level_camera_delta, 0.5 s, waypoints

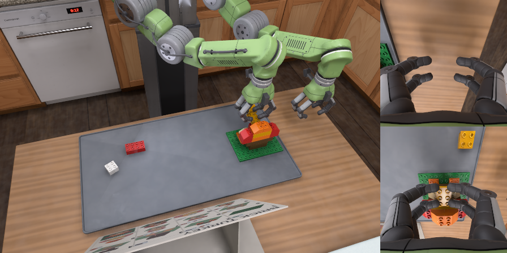R 209 713 650, 0 100 0, 96 0 29, 13, tips 18 -15 131, 18 14 131, -18 16 131, -18 -16 131. L 423 753 701, 0 100 0, 96 0 29, 42, tips 18 29 131, 18 -29 131, -18 -29 131, -18 29 130. Base. Camera 806, 0 76 65, 100 0 0

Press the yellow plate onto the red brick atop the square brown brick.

R502505493500499500501i500500500m500484491r500515491 L500500500500500500501t500501500i500500500m500500499r500500500 B500500500
